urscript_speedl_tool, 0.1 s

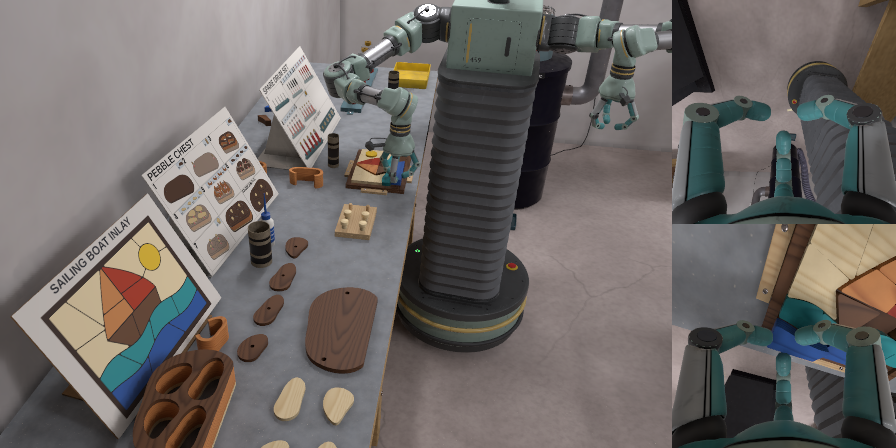R 184 944 1668, 0 100 -2, 32 2 95, 27, tips 0 -22 132, 20 10 133, -18 10 133. L 763 758 1628, 0 100 0, -93 0 -37, 33, tips 0 24 133, 21 -12 133, -21 -13 133. Base. Camera 981, 0 55 83, 100 0 0

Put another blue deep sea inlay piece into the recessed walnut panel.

speedl(in_tool([0.003, 0.006, 0.002, 0.00, 0.00, 0.00]), a=5) # right
rq_move(233) # right
set_thumb([0.000, 0.000, 0.000]) # right
set_index([0.000, 0.000, 0.000]) # right
set_middle([0.000, 0.000, 0.000]) # right
speedl(in_tool([0.000, 0.000, 0.000, 0.00, 0.00, 0.00]), a=5) # left
rq_move(195) # left
set_thumb([0.000, 0.000, 0.000]) # left
set_index([0.000, 0.000, 0.000]) # left
set_middle([0.000, 0.000, 0.000]) # left
set_base([0.000, 0.000, 0.00])
